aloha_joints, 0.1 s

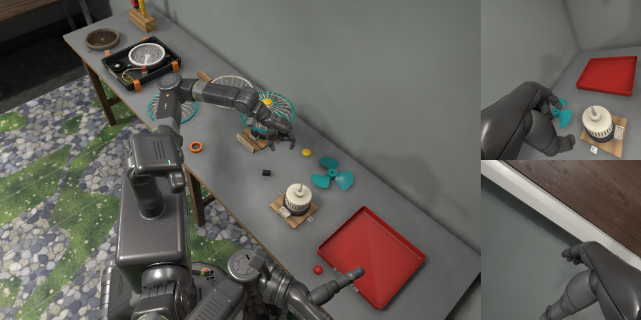R joints 13 132 27 131 -130 81 6, 397 -347 678, 99 3 12, 3 -100 2, 96, tips 15 -12 123, 21 106 124, 4 106 125, -13 107 122, -28 104 102. L joints 42 86 -28 123 85 -54 32, 421 307 296, 12 -28 -95, -97 17 -18, 32, tips 15 -15 124, 15 -79 125, 6 -43 74, -10 -40 66, -21 -39 60. Torso joints 325. Base. Camera 155 -478 1298, 9 59 -80, 99 -13 1
[0.737, 1.506, -0.493, 2.153, 1.484, -0.945, 0.557, 0.33, 0.015, -0.015, 0.124, 0.015, -0.079, 0.125, 0.006, -0.043, 0.074, -0.010, -0.040, 0.066, -0.021, -0.039, 0.060, 0.232, 2.305, 0.476, 2.281, -2.270, 1.421, 0.105, 1.00, 0.015, -0.012, 0.123, 0.021, 0.106, 0.124, 0.004, 0.106, 0.125, -0.013, 0.107, 0.122, -0.028, 0.104, 0.102, 0.325, 0.000, 0.000, 0.000]

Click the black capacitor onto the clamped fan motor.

[0.637, 1.565, -0.567, 2.194, 1.316, -0.852, 0.553, 0.33, 0.015, -0.015, 0.124, 0.015, -0.079, 0.125, 0.006, -0.044, 0.074, -0.010, -0.040, 0.066, -0.021, -0.039, 0.060, 0.232, 2.306, 0.476, 2.281, -2.270, 1.421, 0.106, 1.00, 0.015, -0.012, 0.123, 0.021, 0.106, 0.124, 0.004, 0.106, 0.125, -0.013, 0.107, 0.122, -0.028, 0.104, 0.102, 0.325, 0.000, 0.000, 0.000]
